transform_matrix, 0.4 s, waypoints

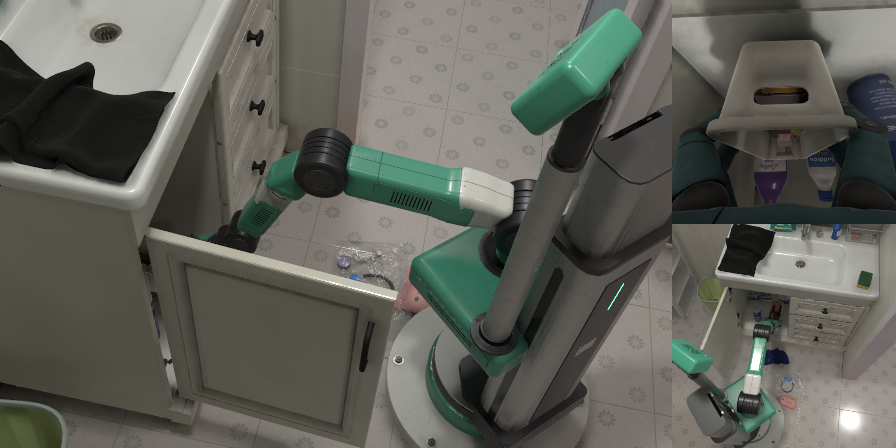R 553 507 203, 45 45 -77, -70 71 1, 82, tips 19 -50 148, 18 48 148, -18 48 147, -18 -50 147. Camera -491 870 1761, 49 -38 -79, -55 -83 6
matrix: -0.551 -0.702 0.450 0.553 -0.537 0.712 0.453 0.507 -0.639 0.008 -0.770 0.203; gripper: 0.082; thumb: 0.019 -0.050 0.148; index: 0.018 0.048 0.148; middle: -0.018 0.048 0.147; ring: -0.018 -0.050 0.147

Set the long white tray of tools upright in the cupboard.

matrix: -0.545 -0.700 0.462 0.561 -0.533 0.715 0.453 0.511 -0.648 0.001 -0.762 0.183; gripper: 0.067; thumb: 0.019 -0.040 0.148; index: 0.018 0.034 0.148; middle: -0.018 0.014 0.142; ring: -0.018 -0.014 0.142
